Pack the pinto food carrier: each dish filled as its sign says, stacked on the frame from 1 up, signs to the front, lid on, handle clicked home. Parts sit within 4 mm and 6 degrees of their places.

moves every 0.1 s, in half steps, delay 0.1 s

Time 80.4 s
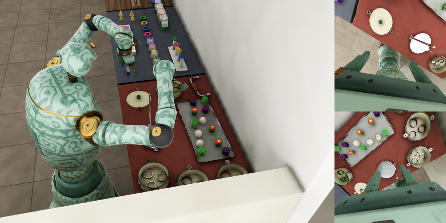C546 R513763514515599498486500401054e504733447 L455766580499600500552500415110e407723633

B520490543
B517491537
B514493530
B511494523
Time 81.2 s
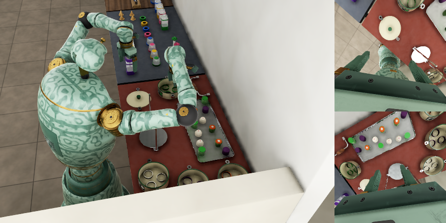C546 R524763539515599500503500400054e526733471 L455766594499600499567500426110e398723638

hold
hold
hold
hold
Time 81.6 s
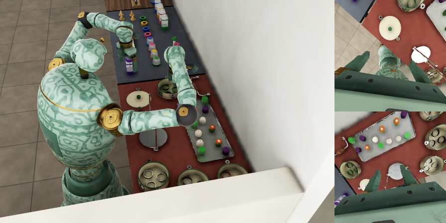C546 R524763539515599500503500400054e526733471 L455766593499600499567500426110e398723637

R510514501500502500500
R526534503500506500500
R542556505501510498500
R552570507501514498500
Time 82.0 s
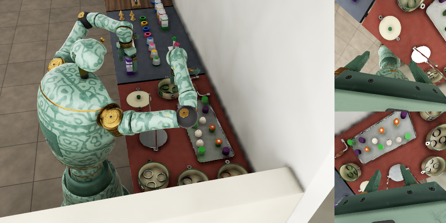C546 R527768539515599500500500400054e527735471 L455766593499600499567500426110e398723637

R556576508501518498500
R558578509501520498500
R560578507501520496500
R560580507501520496500
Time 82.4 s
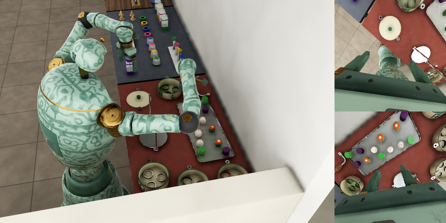C546 R539785541516599498487500401054e529744471 L455766593499600499567500426110e398723637

R560580507501522498500
R560578509501522498500
R560578509499522496500
R558578509499522496500e502546523
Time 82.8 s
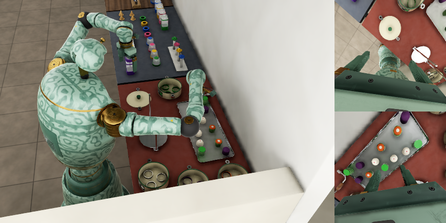C546 R552802543516598495472500404054e530752473 L455766593499600499567500426110e398723637

R558578509501520496500
R558578509501518496500
R554570508501516498500
R546560508501512498500
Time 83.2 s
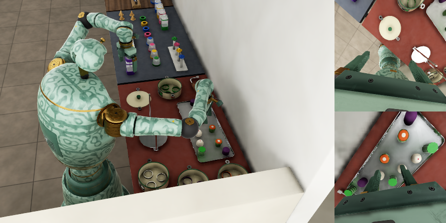C546 R565819544517598491458499409054e530762479 L455766593499600499567500426110e398723637

R531542506501508498500
R520524503
R510510501
hold
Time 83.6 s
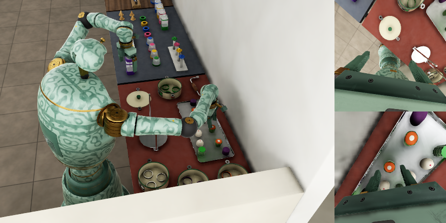C546 R571828545517598490453499412054e530766485 L455766593499600499567500426110e398723637

hold
hold
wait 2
R499512502501502498497
R501526502502502499496
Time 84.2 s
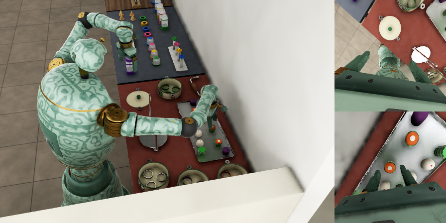C546 R571828545518598491453500412054e530767485 L455766593499600499567500426110e398723637

R501536502
R502540501500500500497
R500532500
R500520500500500500497
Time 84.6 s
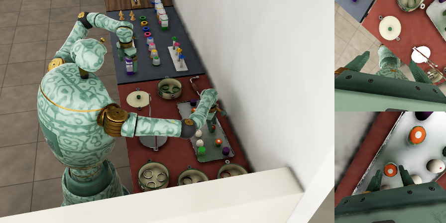C546 R572836545518598491453500412047e529770486 L455766593499600499567500426110e398723637

R500508500
hold
hold
R498498499500500500497
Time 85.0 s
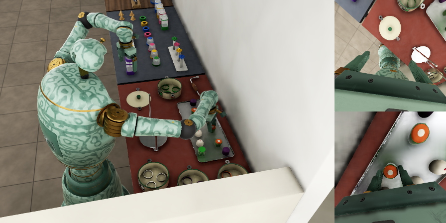C546 R572838545518598491453501412044e529772486 L455766593499600499567500426110e398723637

R498498499500500500496
hold
R501498498500500500497
hold
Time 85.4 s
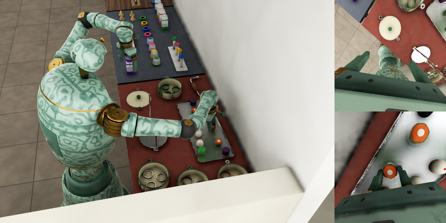C546 R571838545518598491453500412039e529772486 L455766593499600499567500426110e398723637

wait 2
R498498499500500500497
R498500499500500500496
R500500500500500500509
R500498500500500500509
hold
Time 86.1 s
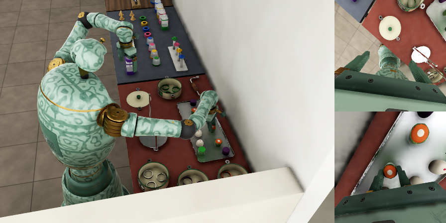C546 R572838545518598491453500412037e529772486 L455766593499600499567500426110e398723637

hold
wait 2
R498482499
R498466499
R498452499
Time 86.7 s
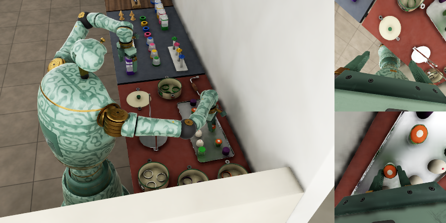C546 R572836545518598491453500412037e529771486 L455766593499600499567500426110e398723637

R498448499
R500456500
R501472498
R499486498
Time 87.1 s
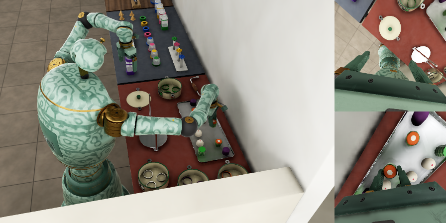C546 R572826546518598491453501412037e530766485 L455766593499600499567500426110e398723637

hold
hold
hold
R500492500 L498494499
R500478500e496472501 L497480497e492472492
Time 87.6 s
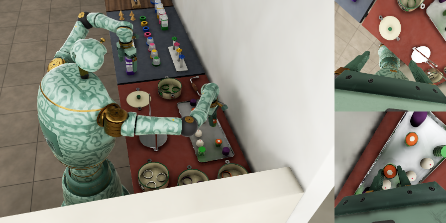C546 R572825545518598491453500412037e530765485 L455766593499600499567500426110e398723637

R498460499501500498500e491444502 L497462497e485450486
R496446499e489430503 L495448497501500498500e484440481
R497446497e489434503 L497448497e486444482
R500454500e490442506 L500454500e489450485
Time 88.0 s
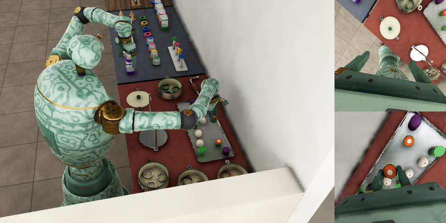C546 R571816545519598491453501412037e529755486 L454757593500600500567500426110e395714635

R502464501e490452508 L501464502e493458488
R500468500e490454508 L499466502e494460490
R498470499e489454510 L500470500e494460490
Re489464512 L500482500500500500500e498470493
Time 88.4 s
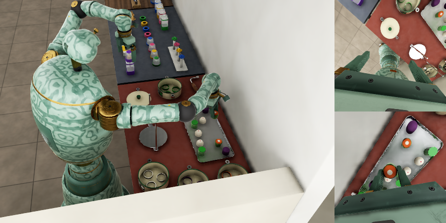C546 R572808545518598491453501412037e527744487 L455749593500600499567500426110e393704632

hold
R500502500499500502500 L501502502
hold
hold
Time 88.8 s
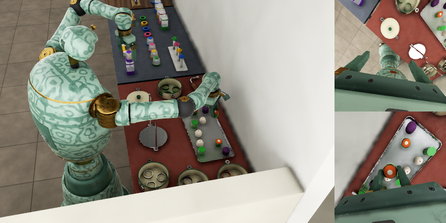C546 R572808545518598491453500412037e525740489 L455749594499600499567500426110e393701631

R499496496
R502500476501506498500
R508506454500512500500
R511512424502520501500
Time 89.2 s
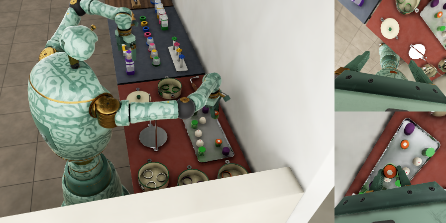C546 R572808542518598490450501413037e525739487 L455748594500600499567500426110e393701631

R513516402500528500500 L499498498
R515516394500536500500
R515516396499538502500
R514514400499538502500
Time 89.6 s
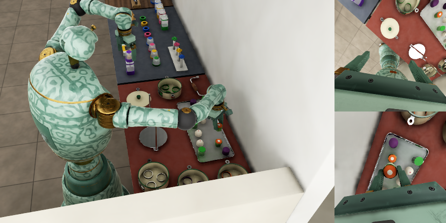C546 R575811522515598487432501427037e526741473 L455748593500600499567500426110e393701631

R513514404500538500500
R514514407500538500500
R514514408500538500500
R513514410500538500500
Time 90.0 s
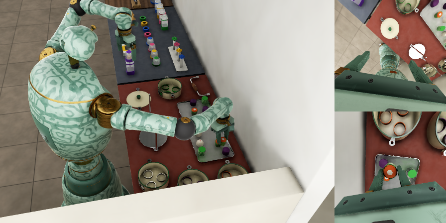C546 R578815501511598484414501448037e524742461 L455748593500600499567500426110e393701631

R511514410498538499500
R514514408498538499500
R515516405500538500500
R516516399500538500500
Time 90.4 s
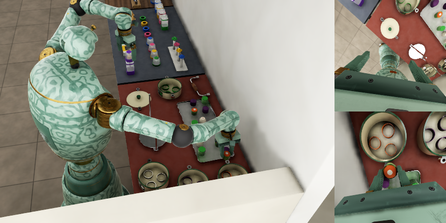C546 R581818482506598480403500475037e522743452 L455748593500600499567500426110e393701631

R514516398500536500500
R513514404500532500500
R512512414500526500500
R510508438500516500500
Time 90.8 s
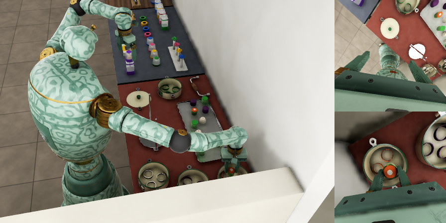C546 R584822460500598480400500500037e519745447 L455748593500600499567500426110e393701631

R506504462500508500500
R502502484499504498500
R501500496
R500498500500500500500
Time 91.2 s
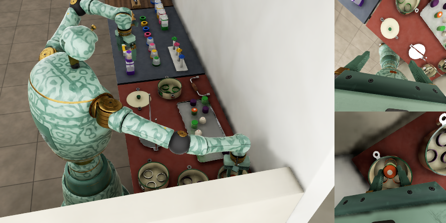C546 R585823453500598480400501507037e519746446 L455748593500600499567500426110e393701631

hold
hold
R501516498
R501532496
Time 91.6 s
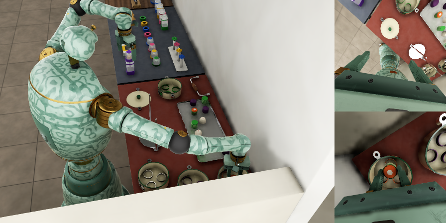C546 R586823453499598480400501507037e519746447 L455748593500600499567500426110e393701631

R501544496
R501546496
R499540498
R498530499
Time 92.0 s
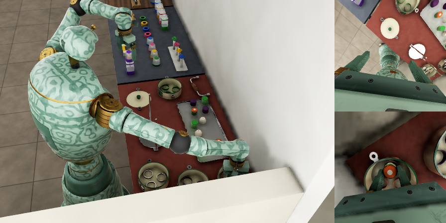C546 R586833452499598480400500507037e520751450 L455748593500600499567500426110e393701631

R500520500
R500514500
R500508500
R500502500500500500510
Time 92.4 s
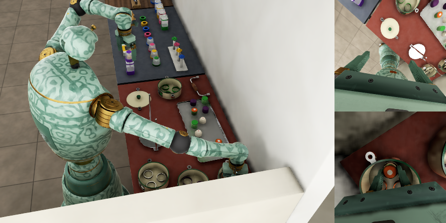C546 R586837452499598480400500507037e520754453 L455748593500600499567500426110e393701631

R500500500500500500509
hold
hold
R498498499
hold
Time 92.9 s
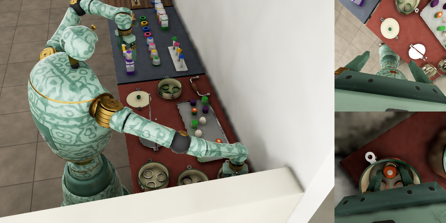C546 R586838452499598480400500507046e520755454 L455748593500600499567500426110e393701631

hold
hold
R498476499
R497452505500500500508
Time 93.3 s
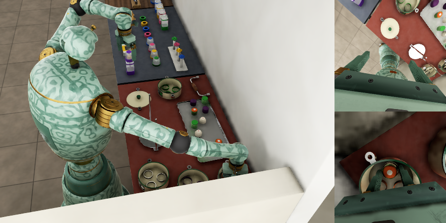C546 R586837452499598480400500506046e520754453 L455748593500600499567500426110e393701631

R488444532500494500500
R478452562498488499500
R471470586498480499500
R470490598498474501500
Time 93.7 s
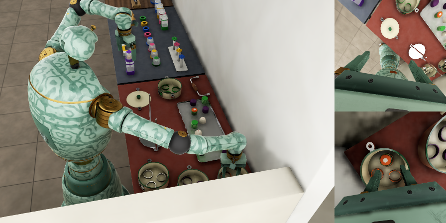C546 R583827462501598479400501500054e519748447 L455748593500600499567500426110e393701631

R469500603496470501500
R469502603496466499500
R469500602496464499500
R470500598496462499500
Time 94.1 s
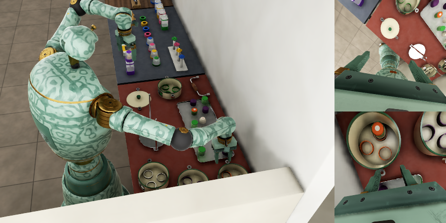C546 R576827484506597478403501477054e521747451 L455748593500600499567500426110e393701631

R471502596498462499500
R471502594498464499500
R472500592496464499500
R472500590496462499500e511496553
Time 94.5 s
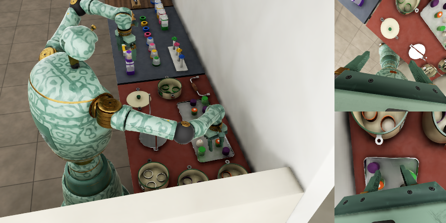C546 R570827504513597478413501451054e523747460 L455748593500600499567500426110e393701631

R475500589497462497500e509496554
R475500589499462498500e506500555
R472502590499464498500
R472502590497464497500
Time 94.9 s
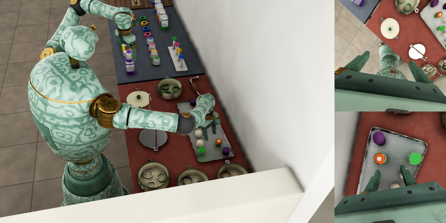C546 R565827524520596481430500428054e525747472 L455748593500600499567500426110e393701631

R473500594497462497500
R473500596499462498500
R472500600499462496500
R469500602499464496500
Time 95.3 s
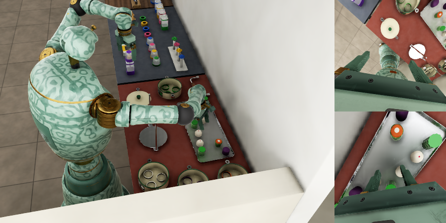C546 R559828544527595485452500412054e525748486 L455748593500600499567500426110e393701631

R469500603499466496500
R469502603501468498500
R471502596501472498500
R474500584501478498500
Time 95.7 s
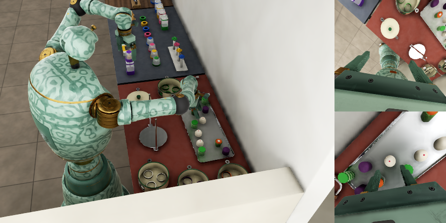C546 R553829567532594492476500403054e521749503 L455748593500600499567500426110e393701631

R480500559501484498500
R487498536501490498500
R496498515
hold
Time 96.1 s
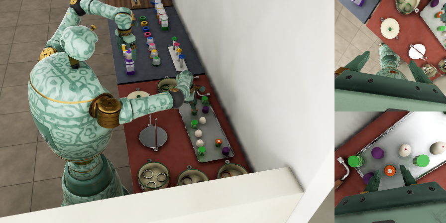C546 R549829578534594495486500401054e516750514 L455748593500600499567500426110e393701631

R500500500
hold
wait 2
R498512499500500500497
R496524499501500498496
